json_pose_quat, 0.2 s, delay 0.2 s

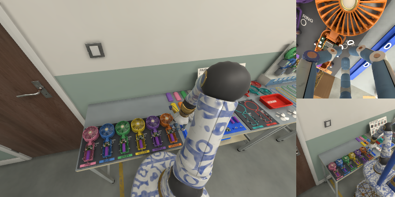R 378 -128 46, 0 14 -99, 0 -99 -14, 17, tips 0 -17 146, 14 8 147, -14 8 147. Base. Camera 40 135 730, 67 -14 -73, -20 -98 0
{"arm": {"position": [0.378, -0.128, 0.046], "rotation": [0.069, -0.998, 0.000, -0.002], "gripper": 0.017, "thumb": [0.000, -0.017, 0.146], "index": [0.014, 0.008, 0.147], "middle": [-0.014, 0.008, 0.147]}, "base": [0.000, 0.000, 0.000]}

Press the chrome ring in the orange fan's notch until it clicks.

{"arm": {"position": [0.377, -0.128, 0.037], "rotation": [0.065, -0.998, 0.000, 0.002], "thumb": [0.000, -0.016, 0.146]}}
